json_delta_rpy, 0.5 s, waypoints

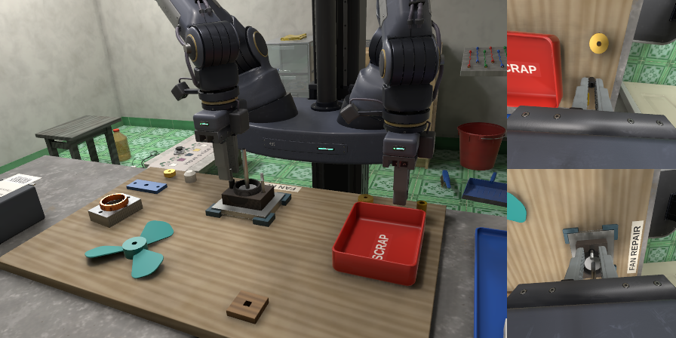R 458 -37 91, 0 0 -100, -100 0 0, 22. L 390 258 48, 0 0 -100, -100 -1 0, 10. Base. Camera 1042 335 386, -80 -44 -40, -44 89 -9

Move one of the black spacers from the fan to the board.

{"right": {"position": {"x": 0.0, "y": 0.0, "z": -19.8}}, "left": {"position": {"x": -0.5, "y": -0.7, "z": -14.5}, "rotation": {"roll": 0.1, "pitch": 0.0, "yaw": 0.0}, "grip": 0.00}, "base": {"forward": -0.1, "left": -0.1, "turn_left": 0.0}}
